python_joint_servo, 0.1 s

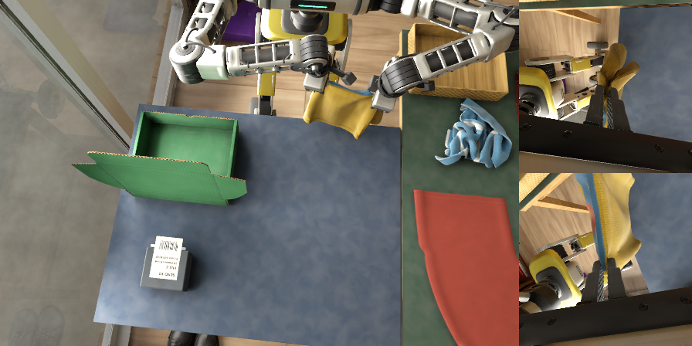R joints 100 16 -78 109 115 -86 21, 282 47 247, -22 24 -95, 94 -22 -27, 8. L joints 122 50 -104 116 -54 99 -39, 317 193 248, -27 1 -96, 94 -22 -27, 7. Torso joints 379. Base. Camera 855 -78 1220, -29 -3 -96, -8 100 0
right.servo_j([1.742, 0.275, -1.359, 1.906, 2.013, -1.493, 0.369])
right.gripper.move(0.008)
left.servo_j([2.121, 0.876, -1.820, 2.018, -0.938, 1.723, -0.678])
left.gripper.move(0.007)
torso.move(0.379)
base.move(0.000, 0.000, 0.000)

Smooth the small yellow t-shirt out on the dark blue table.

right.servo_j([1.709, 0.248, -1.362, 1.861, 2.020, -1.527, 0.250])
left.servo_j([2.124, 0.927, -1.837, 2.073, -0.928, 1.695, -0.564])
left.gripper.move(0.008)
